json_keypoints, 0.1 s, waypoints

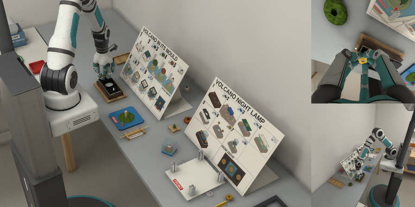R 410 332 925, 0 0 -100, -54 -84 -1, 19, tips 0 -16 146, 14 -7 146, 14 9 146, -6 19 146, -19 -4 147. Base. Camera -352 -1268 2196, 43 64 -64, 83 -55 0
{"arm": {"points": [409.3, 331.3, 1044.7, 420.3, 348.2, 924.9, 399.5, 315.5, 924.6], "thumb": [0.0, -15.8, 146.0], "index": [13.6, -6.5, 146.0], "middle": [14.0, 9.4, 145.5], "ring": [-5.6, 18.6, 146.3], "little": [-19.1, -4.4, 146.6]}, "base": [0.0, 0.0, 0.000]}

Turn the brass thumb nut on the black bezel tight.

{"arm": {"points": [408.2, 331.2, 1043.9, 415.2, 341.7, 924.0, 402.1, 321.1, 923.9], "thumb": [0.0, -7.9, 141.9], "index": [7.4, 5.5, 140.8], "middle": [-3.8, 7.7, 138.8], "ring": [-7.6, -1.3, 138.3], "little": [-1.1, -8.3, 138.6]}, "base": [0.1, 0.2, 0.001]}
